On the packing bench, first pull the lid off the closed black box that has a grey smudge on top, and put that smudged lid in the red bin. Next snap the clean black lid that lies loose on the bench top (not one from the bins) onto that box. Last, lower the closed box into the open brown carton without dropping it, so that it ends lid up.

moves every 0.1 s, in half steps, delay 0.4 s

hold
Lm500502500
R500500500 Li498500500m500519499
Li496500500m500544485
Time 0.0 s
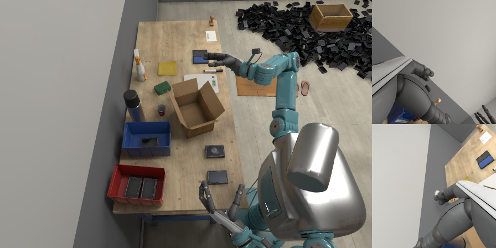C558 R519656423400492495493541591096t515488623i521606624m504606625e613682446 L524675302508483598600505493096t515512623i521394624m504394625e549755233

Li495500500m501556462
Lm502542456
Li498500500m502519468
hold
Lm500502493
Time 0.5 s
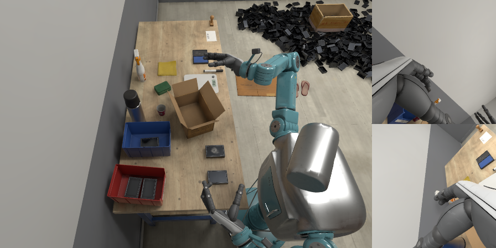C558 R519656423400492495493541591096t515488623i521606624m504606625e613682446 L524675302508483598600505493081t515512623i518394624m504438610e549755233

Lm500500495
R502496500 L502496500e503494492
R502486500e510482497 L502486500e510478479
R504472500e516464495 L504472500e516462471
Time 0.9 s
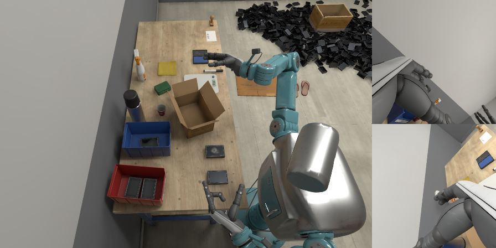C558 R519656423400492495493541591096t515488623i521606624m504606625e613682446 L524675302508483598600505493071t515512623i516395624m506457578e549755233

R506458500e519448493 L504460498e520450471
R504450500e519440491 L502450500e518440475
R500446500500500502500e519436489 L500446500e514436479
R500452500e515442491 L500450500500500502500e515442483
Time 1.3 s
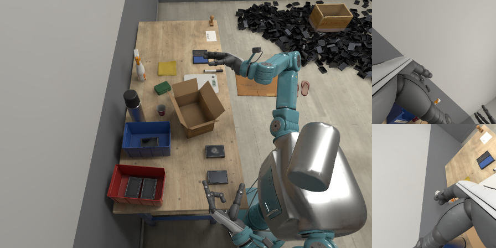C558 R519653423400492495493541591096t515488623i521606624m504606625e615678445 L525672302508483598600505493072t515512623i516395624m506456574e551751229

R500454500500500500500e513444493 L500454500e515448487
R500458500e510448495 L500460500e517452489
R500460500e508448495 L500460500e515454491
R500460500e508450495 L498460500e515452491
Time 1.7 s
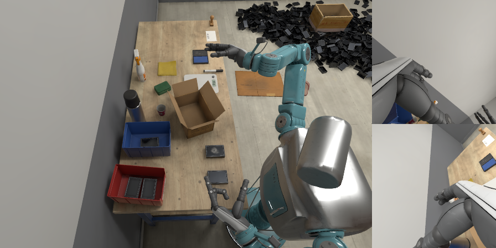C558 R520641423400491496492541591096t515488623i521606624m504606625e619665443 L525660302508483598600506493072t515512623i516395624m506456574e554738225

R498458500e508448495 L498458500e513452491
R498458500e506450494 L500458500e513452493
R498460500e506450496 L500460500e513454493
R500460500e506450496 L498462500500500498500e515454491
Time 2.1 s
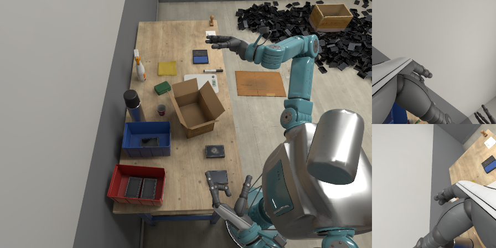C558 R520632423400491496492541591096t515488623i521606624m504606625e621654442 L525651302508483598600506493072t515512623i516395624m506456574e557728223

R500460500e506448494 L498460500e515452491
R498458500e506446494 L498458500e513448491
R496462500e504448496 L498462500e515452489
R496472500500500498500e504456500 L498472500e519460487
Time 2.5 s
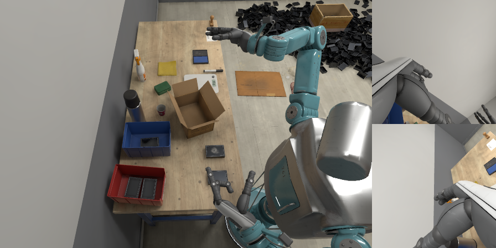C558 R519623423400491496492541591096t515488623i521606624m504606625e622644441 L525642302508483598600505493072t515512623i516395624m506456574e560717221

R498486500e502472500 L498486500e513474489
Re502490498 L498496500e507490492
hold
hold
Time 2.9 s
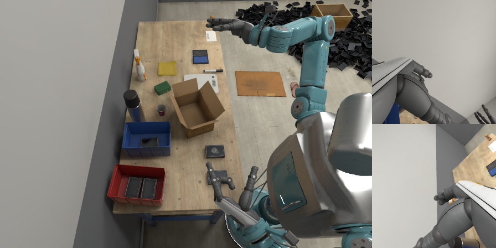C558 R519616423400492496493541591096t515488623i521606624m504606625e623633440 L524635302508483598600505493072t515512623i516395624m506456574e563707219

R500498500
hold
R502504500500500498500t500505501i500495501m500495500 L498504500498500500500t500495501i499504501
R506514498498498494500 L494512504496500500500
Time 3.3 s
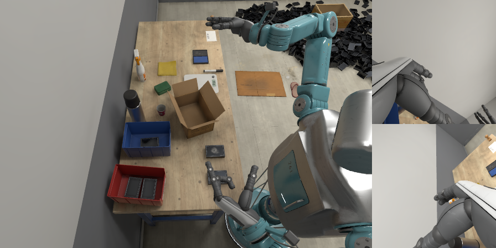C558 R518616423400492496493541591096t515488623i521606624m504606625e623632440 L524635302508483598600505493072t515512623i516395624m506456574e564706218

R512528497497496488500i500495501m500495500 L489524507492500501500t500495501i500504501
R518544497494496479500t500505500i500495500m500495500 L483538511488500501500i500502501
R522560498492494471500m500495500 L475552512484502501500
R526572496492494467500t500507501i500496500m500498500 L471562516480502503500
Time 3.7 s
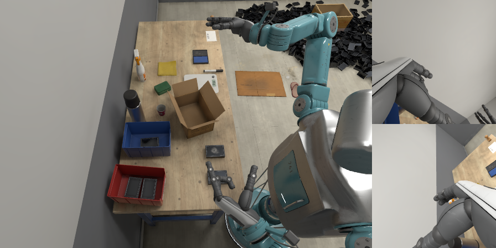C558 R519618423400494495493541591095t515492624i521601625m504603625e624632440 L524636302508484598600505493066t515508624i515398625m506456574e564706217

R529578494491492463500t500522501i500488501m500493500 L469570518478502502500
R531580494491492461500t499500500i500501500m500499500 L468572520478502502500
R531582494491492461500t500495499 L469570518478502502500
R529582494491492463500i500506499 L468570520476500502500
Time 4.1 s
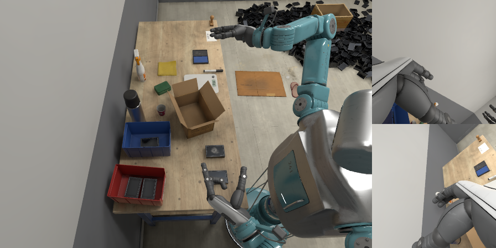C558 R524630422401512491498547588084t515497624i521596625m504598625e626636443 L519647305509495599599506491063t515506624i515400625m506456574e565708217

R528582496491492463500 L468570520476500502500
R528582496491492461500 L468570520478502502500
R528582496491492461500 L471572516480502503500
R529582494491494461500 L473574514480502503500
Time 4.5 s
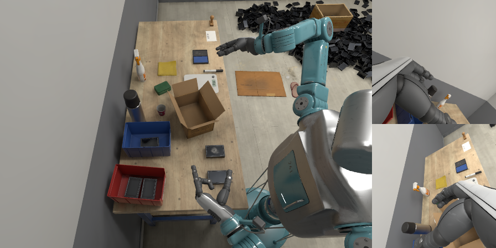C558 R530648420409537484506553585082t515499624i521596626m504596625e626642446 L512663309510512599599506489063t515506624i515400626m506456574e566709217

R529582494491494461500 L477576512482502503500
R526584496491492461500 L483576511484502501500
R526584496489492463500 L485578507486502501500
R526584496491492463500 L487578507486502501500
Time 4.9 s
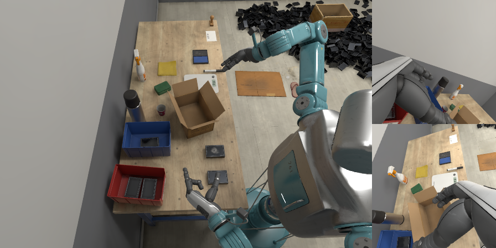C558 R537667419423559475516556582083t515497624i521596625m504596625e625648449 L506679312511527596599506487063t515506624i515400626m506456574e565711219

R527584494491492463500 L488580505486502501500
R527584494491492461500 L488580505486502499500
R526584496491492461500 L487580507488502499500
R526586496491492463500 L487580507488502501500
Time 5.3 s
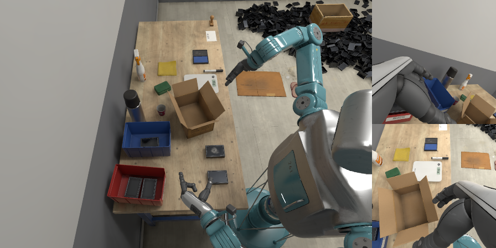C558 R543685418443575466527556579083t515497624i521596625m504596625e622653451 L503695314512537592599506484063t515506624i515400626m506456574e567714220

R526586496491492463500 L487580507486502501500
R526586496491492463500 L486580505486502501500
R526586496491494463500 L485580507486502501500e503520520
R527586494491494463500 L487580507486502501500
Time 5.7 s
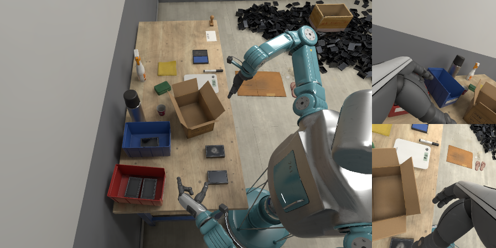C558 R551706416470585457538552576083t515497624i521596625m504596625e618657452 L500715315514547587598504482063t515506624i515400626m506456574e568718222

R525584492493492465500 L487580507488502499500
R519580489494490469500 L487580507488502499500
R509572483500490478500 L487580507486502501500
R498560472507488488500e457600485 L487578507486502501500
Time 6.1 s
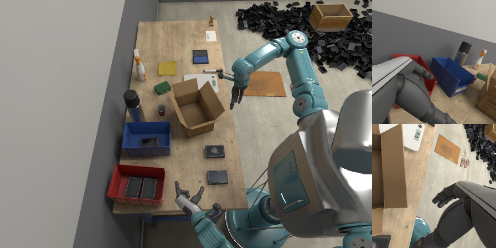C558 R557722415493586450547547575083t515497624i521596625m504596625e611666454 L498730316515554582598503480063t515506624i515400626m506456574e569722226

R483546459514486503500e449574478 L488574505488502501500
R470532446519484515500e438542475 L490566505490502501500
R464526441522484522500e432526473 L492554503490502501500
R462522441524482526500e426516468 L494536504
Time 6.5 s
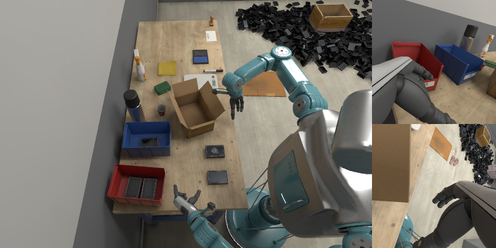C558 R560737411511586450548540578084t515497624i521596625m504596625e603687453 L495747318517562577598501478063t515506624i515400626m506456574e568724231

R462522439524482526500e422506466 L496520502496500500500
R462522439522482526500e419500458
R462524439522482526500e417496450
R464524439524482526500e416494444
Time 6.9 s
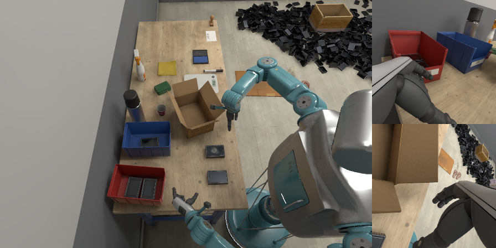C558 R552744400505594465533532589084t515497624i521596625m504596625e588694447 L493759319517567572597500477063t515506624i515400626m506456574e567725235

R464524439524482526500e415490434
R462524441524482524500e419488428
R464524445522484522500e428488422
R469520452518486521500e441488425
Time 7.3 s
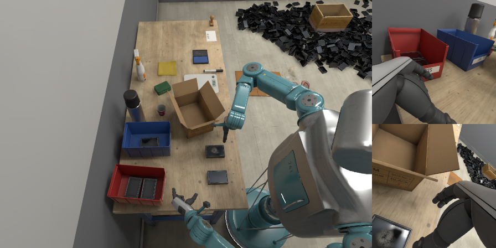C558 R542749386488598483514518597084t515497624i521596625m504596625e571694437 L493760319517567572597500477063t515506624i515400626m506456574e567726236

R477516462515488517500e456490439
R486510473509490511500e471492456
R491506485506494506500
R496502494
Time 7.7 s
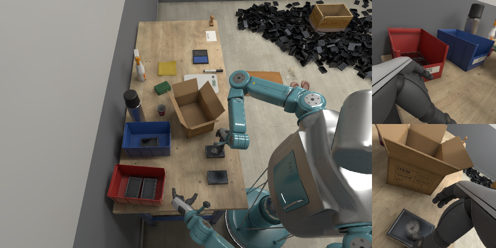C558 R535753377475597496502505600084t515497624i521596625m504596625e555692421 L493760319517567572597500477063t515506624i515400626m506456574e567725236

hold
hold
hold
R498510504t500502500i500499500
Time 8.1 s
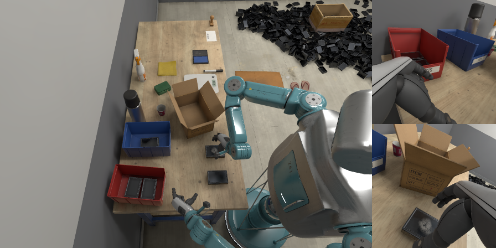C558 R533755373469595499497500600084t515497624i521596625m504596625e551691415 L493760319517567572597500477063t515506624i515400626m506456574e567726236

R495520508t500511501i500493501m500497500e500496500
R493532516t500503500i500498500m500498500e498488500
R491540517500502500500t500508501i500495501m500497500e496486498
R491546515500502498500t500497500i500502500e495494492
R489544511m500499500e496504494
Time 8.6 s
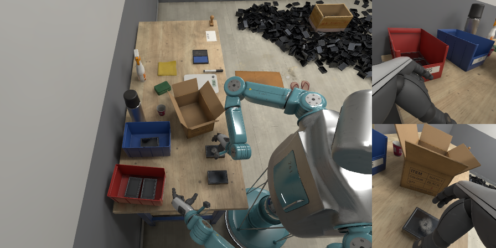C558 R532757374470595499497500600080t515500624i521594625m504596625e551691415 L493760319517567572597500477063t515506624i515400626m506456574e567726236

R491538507
R496532504
R498522500
R500516500
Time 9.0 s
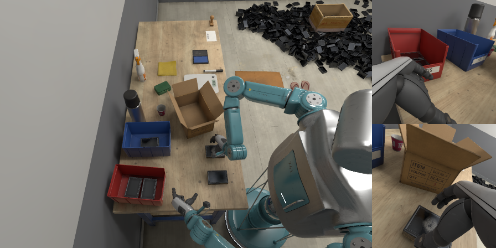C558 R530767377471596500498500600076t515502625i521593626m504593625e550690414 L493760319517567572597500477063t515506624i515400626m506456574e567726236

R500508500
hold
hold
Rt500503500i500497500m500495500
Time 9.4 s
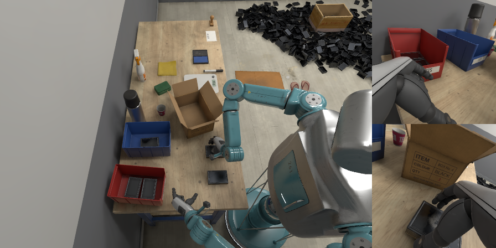C558 R530771377471596500498500600077t515501625i521593626m504593625e550692413 L493760319517567572597500477063t515506624i515400626m506456574e567726236

hold
Rm500495500
Rt500503500i500497500m500495500
Rt500503500m500495500
Ri500497500m500495500
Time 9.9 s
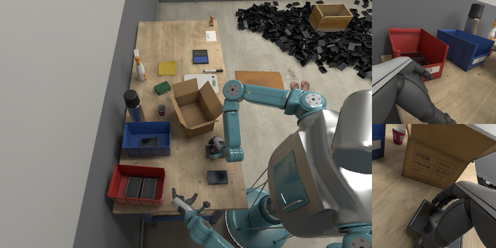C558 R530771377471596499498500600072t515503625i521591626m504590625e550693413 L493760319517567572597500477063t515506624i515400626m506456574e567726236

Rt500498500i500497500m499500500
Rm500501500
Ri500497500
Rt500499500i500497500
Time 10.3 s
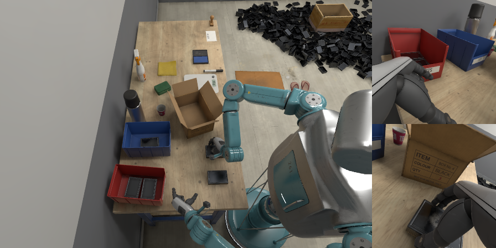C558 R530771377471596499498500600067t515504625i521588626m504585625e550693413 L493760319517567572597500477063t515506624i515400626m506456574e567726236

Rt500499500i500497500
Rt500498500i500497500
Ri500496500
hold
Ri500500499
Rt501521500i500489499m500493499
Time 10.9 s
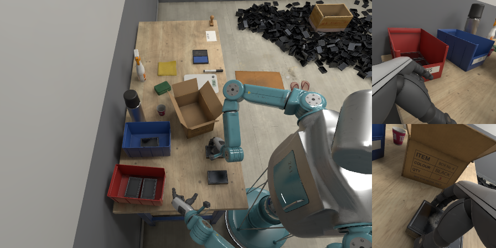C558 R530771377471596499498500600068t515502625i521584626m504586625e550693413 L493760319517567572597500477063t515506624i515400626m506456574e567726236

Rt503542494i499476495m500486497
Rt504555486i499465491m500481496
R498496498i499464490
R496490494t504553485i500461489m501480496
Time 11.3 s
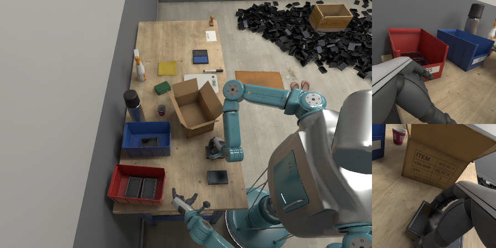C558 R530771377471596499498500600066t515503625i521582625m504585625e550693413 L493760319517567572597500477063t515506624i515400626m506456574e567726236

R493482489500498500500t504553484
R487476483500494500500
R482474475500488500500
R476474468500480500500
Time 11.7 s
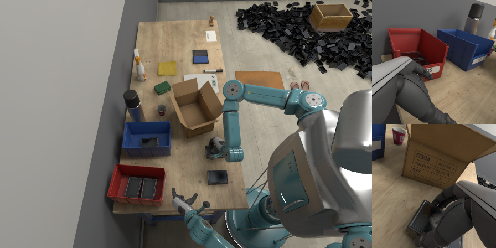C558 R529771377470596499498500600061t515506625i521582625m504583625e550692412 L493760319517567572597500477063t515506624i515400626m506456574e567726236

R474480466500472500500t508554484i496463489
R472488466498466500500
R472494466498464500500
R473494464500462500500
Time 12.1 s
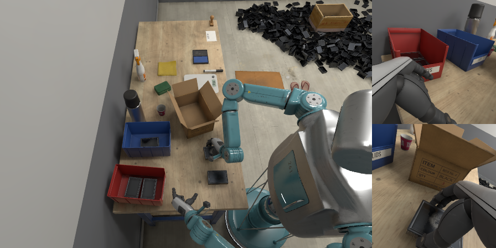C558 R526765372471596497489500599061t513506625i524581626m506583625e548689410 L493760319517567572597500477063t515506624i515400626m506456574e567726236

R473494464500462500500
R471496464500460500500
R471496464500460502500
R471498464500462502500
